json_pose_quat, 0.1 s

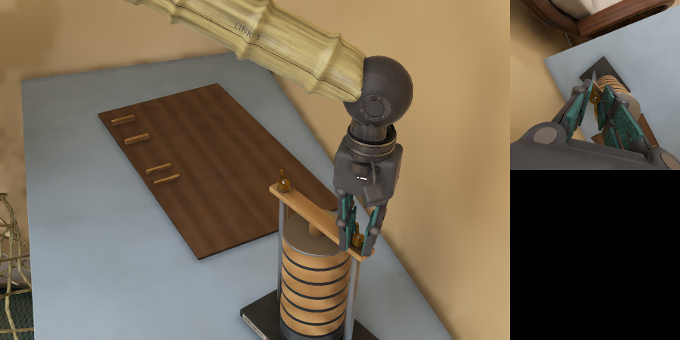R 886 -538 294, -1 1 -100, -92 39 1, 20. Base. Camera 693 -1276 942, 5 81 -58, 100 -6 0
{"arm": {"position": [0.886, -0.538, 0.294], "rotation": [0.001, 0.551, -0.835, -0.006], "gripper": 0.020}, "base": [0.000, 0.000, 0.000]}

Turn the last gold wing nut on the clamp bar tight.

{"arm": {"position": [0.886, -0.538, 0.295], "rotation": [0.002, 0.337, -0.942, -0.003]}}
